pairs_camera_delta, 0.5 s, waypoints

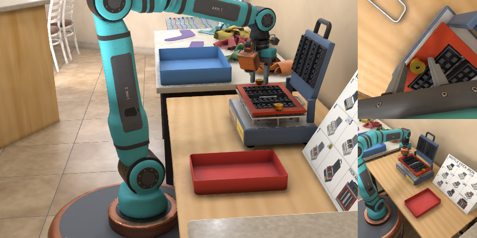R 295 -143 1776, 3 94 35, 81 18 -56, 42. Camera 639, -3 -94 -35

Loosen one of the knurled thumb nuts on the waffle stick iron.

position x=+0 y=+0 z=+0 rotation rx=+0.2 ry=+0.1 rz=-0.1 grip=-42
